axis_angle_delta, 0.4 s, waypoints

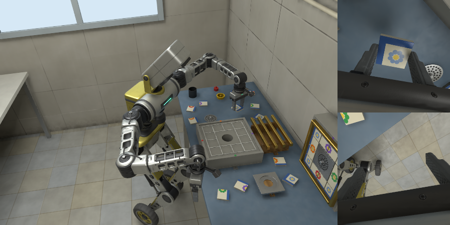R 467 -327 156, 0 0 -100, 33 -94 0, 110. L 377 390 90, 0 0 -100, -43 -90 0, 55. Base. Camera 828 -993 1161, -46 64 -61, 84 53 -8

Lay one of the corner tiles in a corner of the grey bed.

right position: 0.0 0.0 0.0
left position: 2.3 -5.7 2.1; rotation: -0.01 0.01 1.00 25.6; gripper: 4.5
base: 0.0 0.0 0.0
